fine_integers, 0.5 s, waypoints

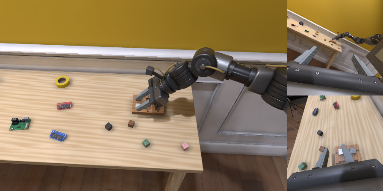R 480 -702 65, 72 7 -69, 10 -99 0, 40. L 451 115 268, 5 -100 -7, -97 -7 22, 110. Camera 444 -229 672, 3 -64 -76, -100 -5 1
47999,-70181,6495,-28532,-1462,-12130,3992,45066,11457,26814,13974,-10572,10522,11000

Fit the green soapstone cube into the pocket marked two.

44580,-57036,5873,-25451,-8734,-10590,3992,45070,11444,26826,13975,-10571,10525,11000
